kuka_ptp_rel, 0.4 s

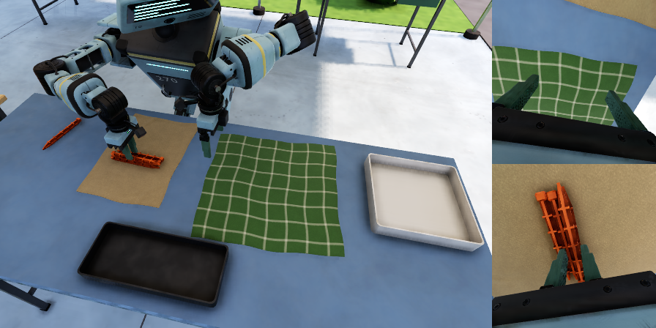R joints 127 11 -84 85 94 -97 -16, 523 0 47, 0 0 -100, 100 1 0, 23. L joints 0 136 42 105 126 -80 -49, 482 287 148, 0 0 -100, -100 0 0, 110. Torso joints 316. Base. Camera 1051 514 750, -63 -14 -76, -24 97 3

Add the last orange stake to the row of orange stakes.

R: PTP_REL {A1 3.49, A2 12.66, A3 1.42, A4 11.88, A5 4.56, A6 -2.35, A7 14.30}
L: PTP_REL {A1 0.04, A2 -0.03, A3 0.01, A4 -0.11, A5 0.03, A6 -0.09, A7 -0.10}
